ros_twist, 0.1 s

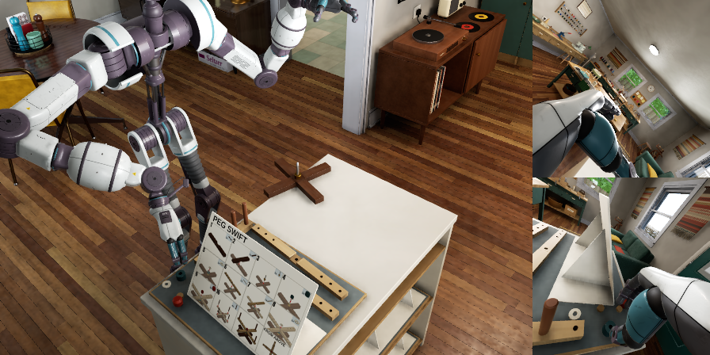R 610 -461 115, 10 -5 -99, 86 -50 12, 46, tips 21 25 153, 33 91 155, 9 91 155. L 518 488 561, 68 -72 -12, -73 -68 -2, 119, tips 21 14 152, 30 -130 154, 6 -130 154. Base. Camera 1613 -1044 1329, -54 55 -64, 74 67 -6

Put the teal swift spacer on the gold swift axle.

right_twist: {linear: {x: 0.002, y: -0.028, z: -0.111}, angular: {x: 0.10, y: 0.28, z: -0.03}}
right_gripper: {position: 0.046}
right_thumb: {thumb_x: 0.000, thumb_y: 0.000, thumb_z: 0.000}
right_index: {index_x: 0.000, index_y: 0.000, index_z: 0.000}
right_middle: {middle_x: 0.000, middle_y: 0.000, middle_z: 0.000}
left_twist: {linear: {x: 0.000, y: 0.000, z: 0.000}, angular: {x: 0.00, y: 0.00, z: 0.00}}
left_gripper: {position: 0.119}
left_thumb: {thumb_x: 0.000, thumb_y: 0.000, thumb_z: 0.000}
left_index: {index_x: 0.000, index_y: 0.000, index_z: 0.000}
left_middle: {middle_x: 0.000, middle_y: 0.000, middle_z: 0.000}
cmd_vel: {linear: {x: 0.000, y: 0.000}, angular: {z: 0.00}}
